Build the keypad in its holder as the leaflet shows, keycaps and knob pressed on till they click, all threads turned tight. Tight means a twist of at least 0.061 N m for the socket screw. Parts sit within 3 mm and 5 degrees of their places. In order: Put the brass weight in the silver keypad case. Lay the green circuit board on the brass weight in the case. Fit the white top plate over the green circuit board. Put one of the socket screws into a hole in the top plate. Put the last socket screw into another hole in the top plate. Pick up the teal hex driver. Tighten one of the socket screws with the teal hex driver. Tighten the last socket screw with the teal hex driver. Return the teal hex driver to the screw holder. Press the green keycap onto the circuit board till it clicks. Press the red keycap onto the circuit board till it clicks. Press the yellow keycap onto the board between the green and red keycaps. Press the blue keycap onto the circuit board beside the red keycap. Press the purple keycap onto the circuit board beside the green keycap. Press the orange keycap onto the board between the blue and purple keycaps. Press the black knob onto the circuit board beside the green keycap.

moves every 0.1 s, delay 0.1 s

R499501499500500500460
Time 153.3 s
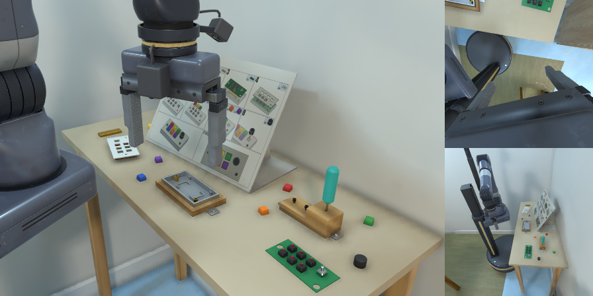C525 R485558368501600499589499455110e422467412

R497502504500500500460
R494504512500501500460
R488507525500502500460
R483511538500504500460
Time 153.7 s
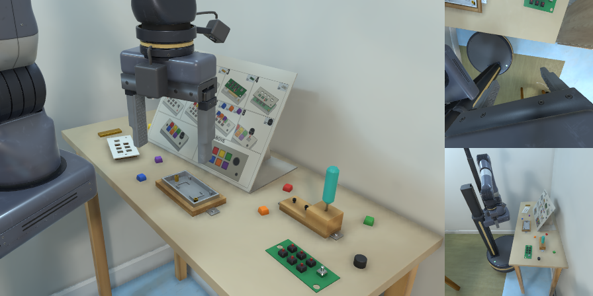C525 R484559372500600499589499454086e420467413

R479513547500505500461
R477515551501504500500
R476515553501504500500
R476515553500505500500
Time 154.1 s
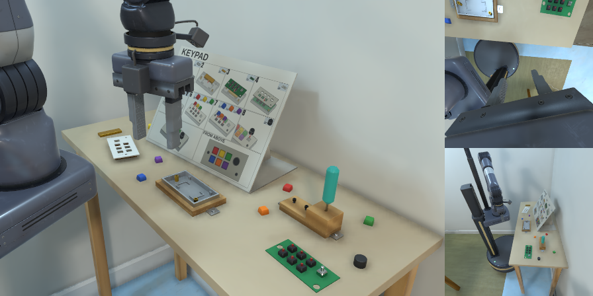C525 R475565393500600499586499449050e410464422

R476515553500505500500
R476515552501505500500
R476515553501505500500
R477515552501504500500
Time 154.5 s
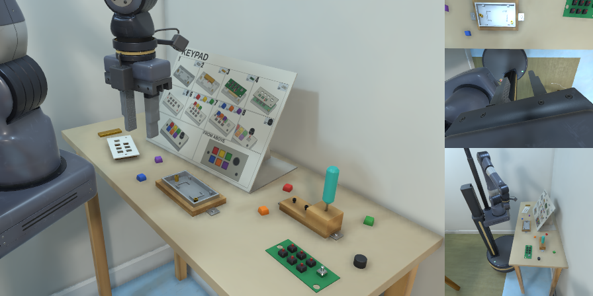C525 R465572416501600499582499442042e397464427

R477515553501504500500
R477515553501505500500
R477516553501505500500
R477516554501505501500
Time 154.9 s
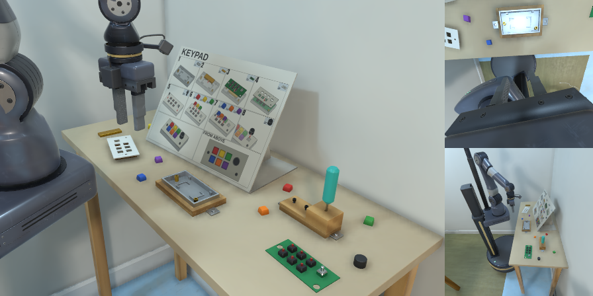C525 R455578440501600499577498437042e392465424

R477515554501505501500
R477515553501504500500
R477515554501504500500
R477515554502505500500
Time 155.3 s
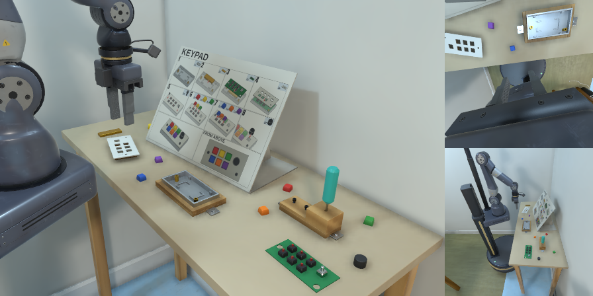C525 R445585463501600498573498432042e400464424

R477516554502505500500
R477516554501505500500
R477516555501505501500
R477516555501504501500
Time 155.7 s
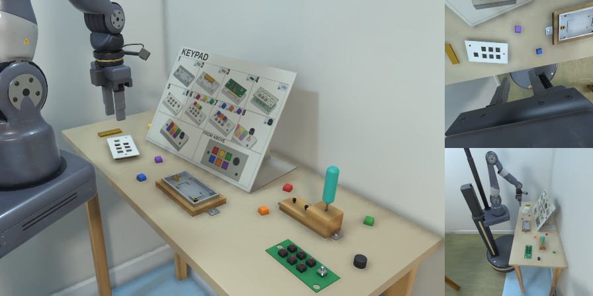C525 R435591486501600499567499426042e409465438

R477516555501504500500
R477516555501505500500
R477516555501505501500
R477516555501505501500
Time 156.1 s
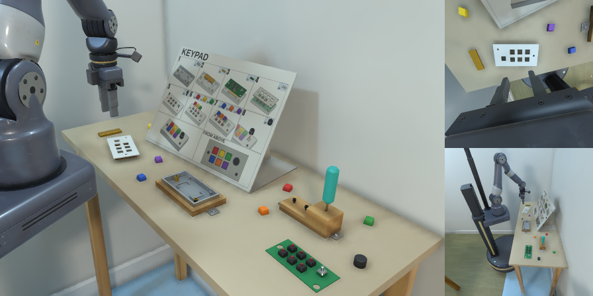C525 R425598510501600499562499422042e411470458

R479518553501504500500
R480522549501504500500
R483526540501503500500
R488530529501502500500
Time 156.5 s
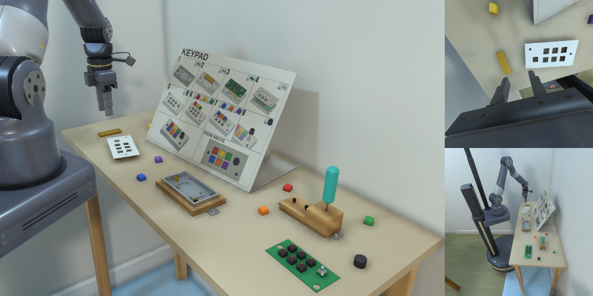C525 R416606532500600500557499418042e408480477

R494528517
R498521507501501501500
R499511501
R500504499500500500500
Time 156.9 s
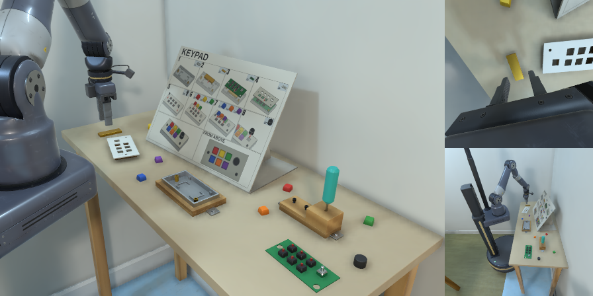C525 R413616538500600500555500417042e407489488

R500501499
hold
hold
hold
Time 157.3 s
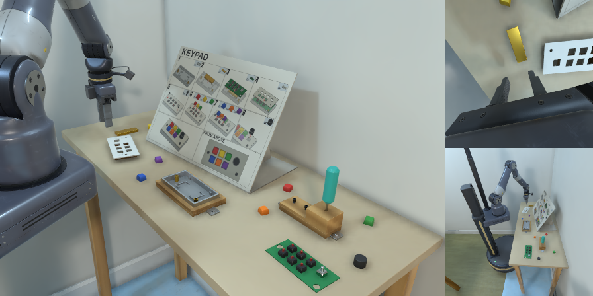C525 R413617538500600500556500417042e407489489

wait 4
R509498501
R518497503
R528498506500501500500
R532501507
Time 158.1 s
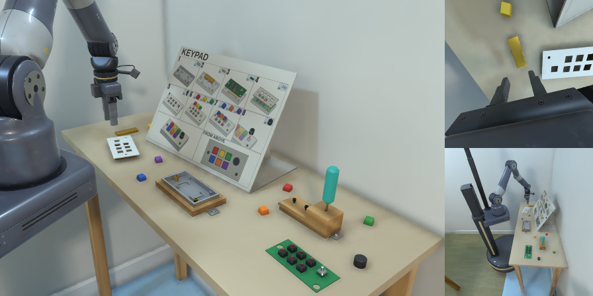C525 R418616540500600500556500417042e409489488

R525504506
R514506502
R506504500
hold
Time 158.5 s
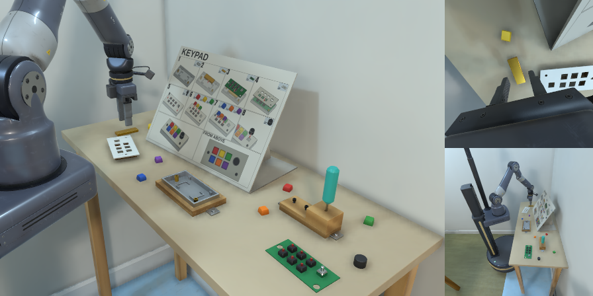C525 R428618542500600500555500416042e415492490

hold
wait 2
R499505500500499500500
R498510501500498500500
R498515501
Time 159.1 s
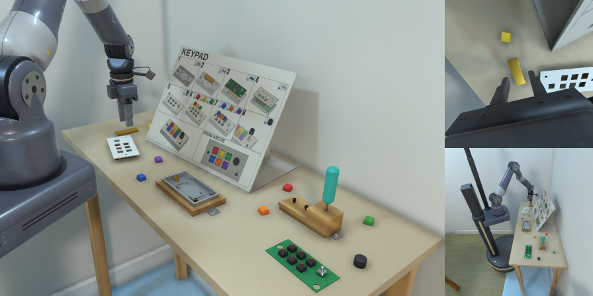C525 R428618542500600500555500417042e416493491

R499517501501499500500
R500514500
R500508499
hold
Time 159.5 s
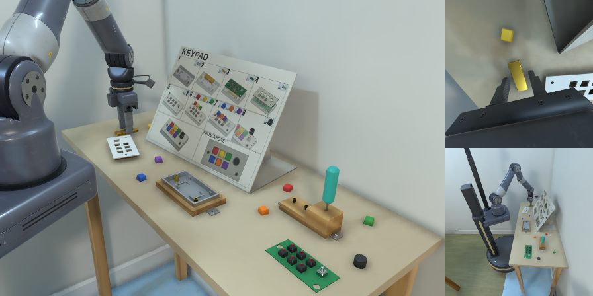C525 R427625543500600500557500418042e416497494

R500501499
R500500499500500500490
hold
hold
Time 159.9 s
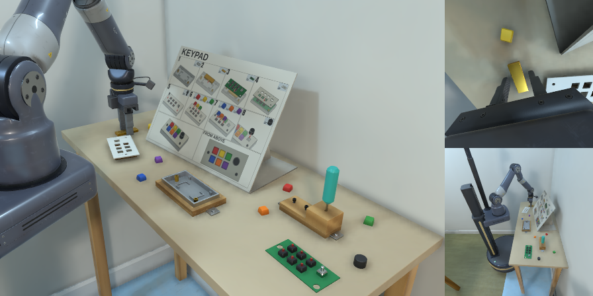C525 R427626543500600500557500418039e416498495

hold
R500500499500500500482
hold
hold
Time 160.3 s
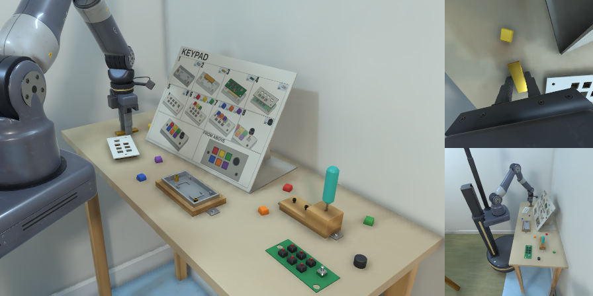C525 R427626543500600500557500418024e416498495

hold
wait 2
R501494498
R502486495500501500500
R505477486500506500500
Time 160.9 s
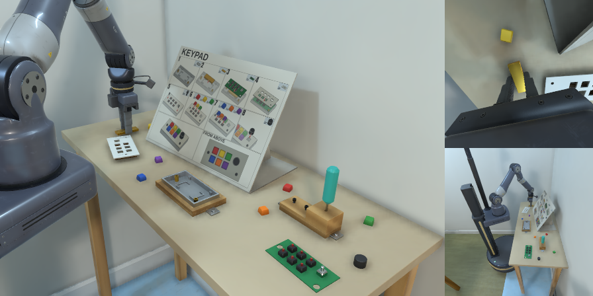C525 R427624543500600500557500418023e416497494

R509471476500511500500
R514476463500516500500
R518484453500520500500
R521491448500522500500
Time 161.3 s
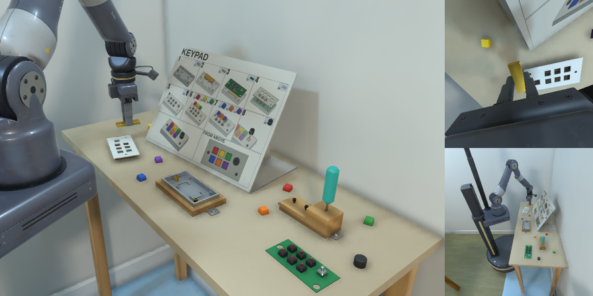C525 R432614530500600500540500408023e417487484

R522494448500523500500
R524495448499523500500
R525495448499523499500
R526496449500523499500
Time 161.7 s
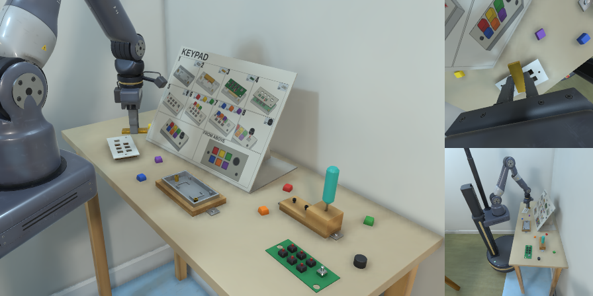C525 R442611508500600500507500400023e423479472

R527496450500523500500
R530495452499524500500
R532495453499524500500
R533496454499523500500
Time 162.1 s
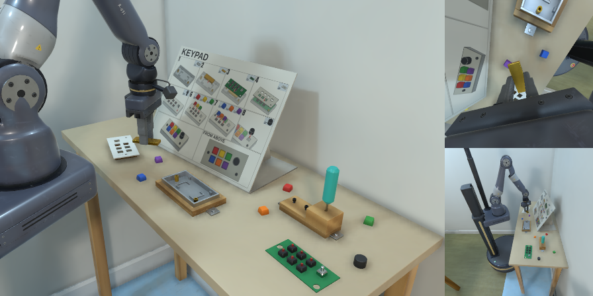C525 R455609487500600500471500404023e429475459

R536496455500523499500
R538496456500523499500
R538497458499522500500
R536502461499521500500
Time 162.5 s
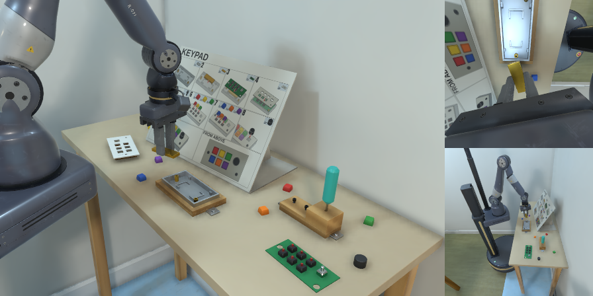C525 R470607468500600501440501420023e436473448

R533509465499519499500
R524518474499514499500
R516524484500509500500
R508521492500504500500
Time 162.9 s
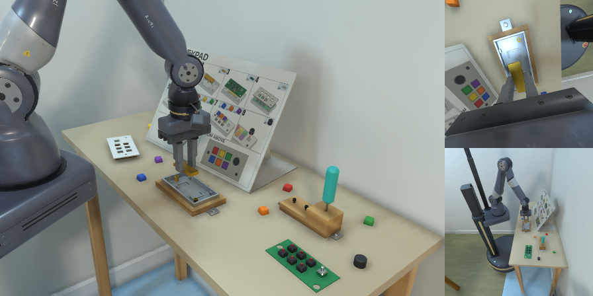C525 R482612455500600500422500437023e446477442

R503514496
R500507499
hold
hold
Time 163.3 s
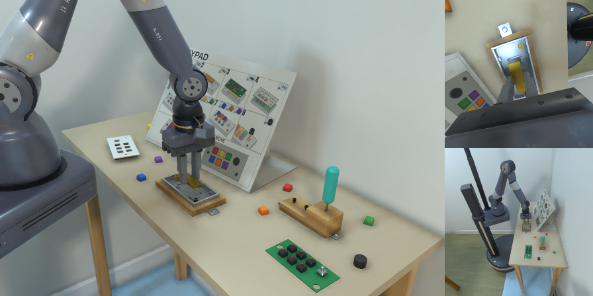C525 R483618453500600500421500439023e452481442

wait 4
R499501499
R499502498
R499503497
R500504497
